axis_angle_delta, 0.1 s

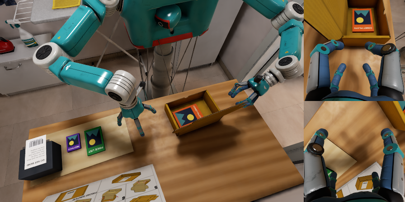R 467 -287 131, 5 11 -99, 100 2 5, 126, tips 0 -71 123, 72 0 124, 0 72 123, -72 0 123. L 503 150 101, 5 -76 -65, -68 -50 53, 59, tips 0 36 123, 36 0 123, 0 -36 123, -36 0 123. Base. Camera 723 -302 708, -47 14 -87, 30 95 -1

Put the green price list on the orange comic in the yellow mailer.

right position: -0.1 -4.9 -0.4; rotation: -0.11 0.09 -0.99 10.6; thumb: 0.0 0.0 0.0; index: 0.0 0.0 0.0; middle: 0.0 0.0 0.0; ring: 0.0 0.0 0.0
left position: 0.0 0.0 0.0; thumb: 0.0 0.1 0.0; index: 0.0 0.0 0.0; middle: 0.0 0.0 0.0; ring: 0.0 0.0 0.0
base: 0.0 0.0 0.0
